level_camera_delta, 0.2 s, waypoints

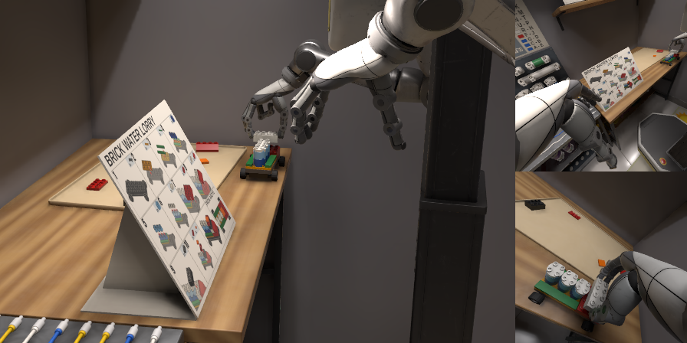R 32 480 1882, 1 100 -2, -98 1 18, 57, tips 13 14 134, 26 87 135, 7 87 135, -11 46 60. L 128 233 929, 15 94 30, 90 0 -44, 104, tips 9 10 133, 25 -112 135, 6 -113 135, -11 -113 131. Base. Camera 578, 1 30 95, 100 -2 0

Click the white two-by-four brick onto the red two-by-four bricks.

R499512499500500500485t502540490i497479496m499481495r500499500 L500500500i500500500 B500500500
